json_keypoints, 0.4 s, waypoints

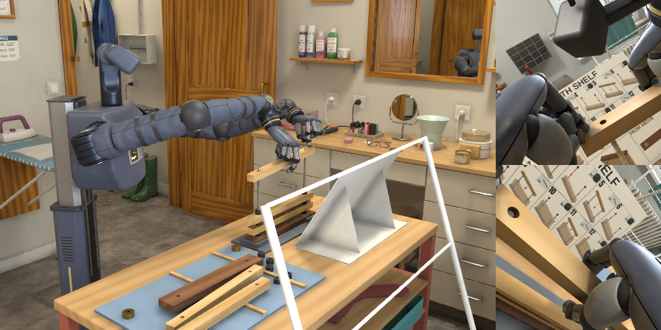R 643 -25 219, -8 -14 -99, 86 -52 0, 21, tips 15 29 124, 23 64 125, 6 65 125, -10 41 66, -22 39 59. L 716 95 272, 24 -54 -80, -56 60 -57, 0, tips 21 -44 80, 18 -46 124, 6 -44 74, -10 -40 66, -22 -39 60. Base. Camera 760 -1720 687, -14 96 -26, 99 14 0
{"right": {"points": [652.0, -8.5, 337.2, 625.1, -14.4, 218.6, 660.4, -35.6, 218.8], "thumb": [15.1, 28.6, 124.2], "index": [23.3, 64.2, 125.0], "middle": [5.9, 65.4, 125.1], "ring": [-9.7, 40.5, 66.2], "little": [-21.7, 39.0, 59.5]}, "left": {"points": [687.7, 160.9, 368.6, 710.8, 101.5, 266.4, 722.1, 89.5, 277.9], "thumb": [20.8, -43.8, 80.3], "index": [17.7, -45.5, 123.7], "middle": [6.1, -43.8, 74.3], "ring": [-10.3, -40.3, 66.3], "little": [-22.2, -39.1, 59.6]}, "base": [0.0, 0.0, 0.000]}

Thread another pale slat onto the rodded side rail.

{"right": {"points": [651.8, -8.5, 337.5, 624.8, -14.3, 218.9, 660.3, -35.6, 219.1], "thumb": [15.1, 28.6, 124.0], "index": [24.0, 64.7, 125.5], "middle": [6.0, 65.3, 124.7], "ring": [-9.8, 40.6, 66.1], "little": [-21.6, 39.0, 59.5]}, "left": {"points": [687.9, 161.1, 360.6, 711.0, 101.7, 258.5, 722.3, 89.7, 269.9], "thumb": [20.9, -43.8, 80.3], "index": [17.5, -46.8, 123.8], "middle": [6.3, -43.1, 74.9], "ring": [-10.3, -40.4, 66.2]}}
